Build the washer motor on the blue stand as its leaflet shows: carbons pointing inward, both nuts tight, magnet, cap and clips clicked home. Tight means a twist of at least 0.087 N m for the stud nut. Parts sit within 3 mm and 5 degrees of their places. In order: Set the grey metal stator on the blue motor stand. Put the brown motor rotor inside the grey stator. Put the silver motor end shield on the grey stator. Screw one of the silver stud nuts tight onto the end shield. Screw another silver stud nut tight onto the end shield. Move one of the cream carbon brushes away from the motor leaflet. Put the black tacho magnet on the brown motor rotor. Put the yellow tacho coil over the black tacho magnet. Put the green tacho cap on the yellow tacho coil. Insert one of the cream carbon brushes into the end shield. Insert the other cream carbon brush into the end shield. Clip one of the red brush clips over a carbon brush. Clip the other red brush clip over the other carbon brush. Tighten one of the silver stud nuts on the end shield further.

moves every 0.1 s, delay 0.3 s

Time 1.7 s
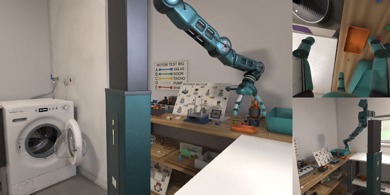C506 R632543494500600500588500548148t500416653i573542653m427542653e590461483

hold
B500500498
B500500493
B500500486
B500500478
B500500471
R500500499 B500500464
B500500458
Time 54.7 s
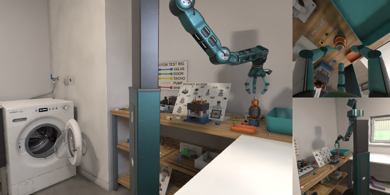C506 R670519537500600500464500407061t500461653i533519653m466520653e600468506

R502520502
R500521500
R499521499
R500518500
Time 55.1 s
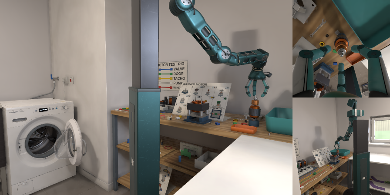C506 R671525539500600500464500407061t500461653i533519653m466520653e601467506

R500514500
R500509500
R500506500
hold
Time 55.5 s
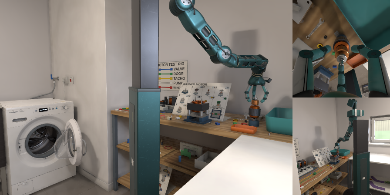C506 R671533539500600500464500407061t500461653i533519653m466520653e601467507

hold
hold
Rt500505500i495497500m505497500
hold
Rt500505500
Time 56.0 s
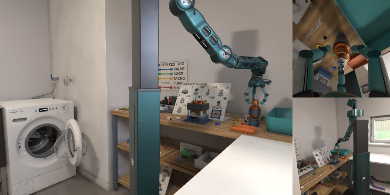C506 R671535539500600501464501407061t500461653i533519653m466520653e602467507

Rt500505500i495497500m505497500
Rt500505500i495497500m505497500
Rt500505500i495497500m505497500
Rt500505500i495497500m505497500
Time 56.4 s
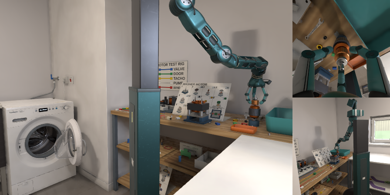C506 R671535539500600501464501407051t500466653i529517653m471517653e601467507

Rt500505500i495497500m505497500
Rt500505500i499499500m501500500
Rt500505500
Rt500504498i492496497m508496497
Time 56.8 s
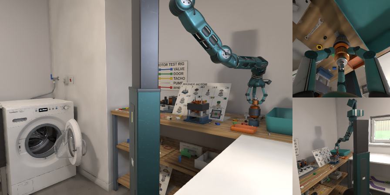C506 R671535539500600500464501407039t500472653i524514653m476514653e601467507

Rt500514494i479488490m521488490
Rt500523488i468482480m532482481
Rt500525486i465480476m535480477
Ri466481478
Rm534481478
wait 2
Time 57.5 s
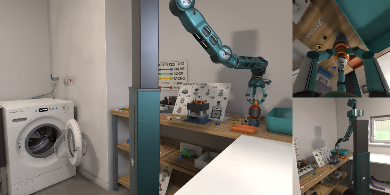C506 R671535539500600500464500407033t500477651i522513652m478513652e601467507

hold
hold
R500498500
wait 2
R500486500
R500473500
R501455501
R497441503501499500500
R486439511500496500500
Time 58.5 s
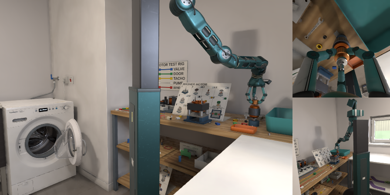C506 R671533539499600500464500407033t500477651i522513653m477513653e601467507

R473445520498492500500t500524487i466482477m534481477
R461454525497489500500
R456458525497488500500i466482477m534481477
R452463524497489499500i466482477m534481477
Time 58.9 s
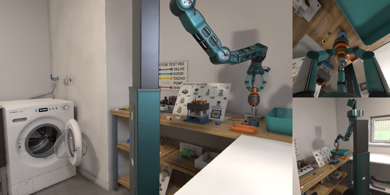C506 R668513541500600500467500406033t500477651i522513653m478513653e600468507

R450467522497491499500i466482477m534481477
R447471522498492498500i466482477m534482477
R445473522500493498500i466482477m534482477
R444477522501494497500i466482477m535482477
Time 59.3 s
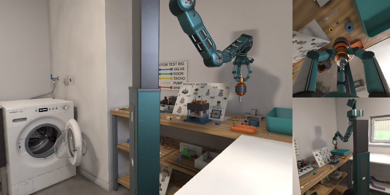C506 R650498551502600496482496402033t500477651i522513653m478513653e594472513

R443479521502495498500i466482477m535482477
R442483519503496499500i466482477m535482477
R440487516503496500500i466482477m535482477
R440493513502497502500t500524488i466482477m535482477
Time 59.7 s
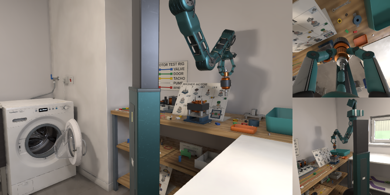C506 R628490560506600496491497400033t500477651i522513653m478513653e584476518

R441499511502497504500i466482477m535482477
R448506509501497505500i466482477m535482477
R458512506500498505500i466482477m535482477
R475516503i466483477m535482477
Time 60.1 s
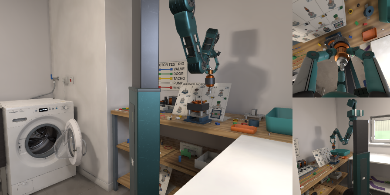C506 R604487567506600500496500400033t500477651i522513653m478513653e573481520

R490516501500499502500i466483477m535482477
R499509499i466483477m535482477
Ri465483477m535482477
Ri465483477m535482477
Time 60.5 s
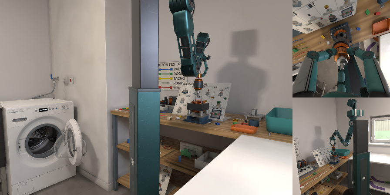C506 R589494569500600500499500400033t500477652i522513653m478513653e563485517

Ri465483477m535482477
Ri465483477m535482477
Ri465483477m535482477
R499495499i465483477m535482477
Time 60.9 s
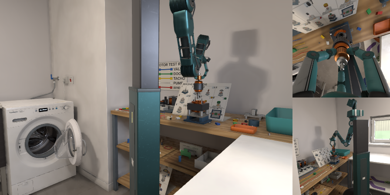C506 R590496569500600500499500400033t500477652i522513653m478513653e561486515

Ri465483477m535482477
Ri465483477m535482477
R499496499i465483477m535482477
Ri465483477m535482477
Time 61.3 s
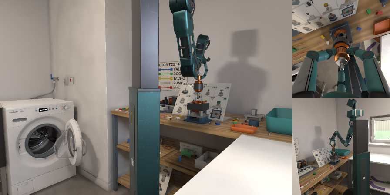C506 R589496569500600500499500400033t500477652i522513653m478513653e561486515

Ri465483477m535482477
Ri465483477m535482477
Ri465483477m535482477
Ri465483477m535482477
Ri465483477m535482477
Ri465483477m535483477
Ri465483477m535483477
Ri465484477m535483477
R499499499i465484477m535483477
R500506499i465484477m535483477
R501512499i465484477m535483477
R502514499i465484477m535483477
